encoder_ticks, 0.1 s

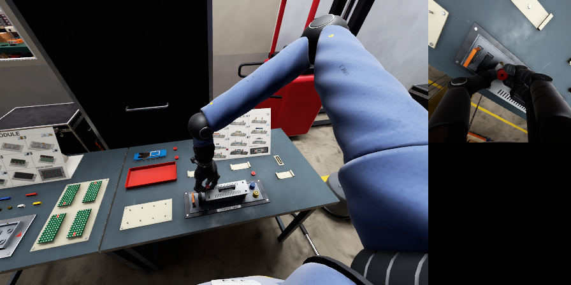R joints 106 23 -124 128 -60 -5 -114, 541 -66 101, 0 0 -100, 56 -83 0, 10, tips 0 -15 176, 15 17 178, -15 18 178. Torso joints 801. Base. Head -12 43. Camera 139 -21 772, 71 -14 -69, -20 -98 0
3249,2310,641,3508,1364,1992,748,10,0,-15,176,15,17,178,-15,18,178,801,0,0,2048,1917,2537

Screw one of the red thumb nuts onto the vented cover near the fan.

3238,2314,655,3508,1347,1986,1036,0,0,-3,171,15,8,175,-15,9,175,802,0,0,2048,1915,2537
